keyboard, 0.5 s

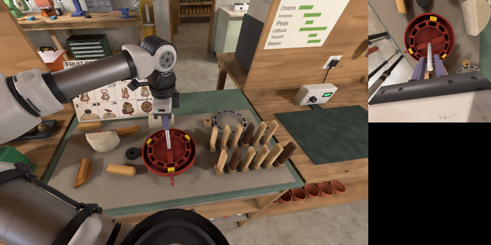R -58 365 351, 0 100 1, 0 -1 100, 23. Base. Camera 1467, 0 72 70, 100 0 0

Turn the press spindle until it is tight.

> s1 e6 x17
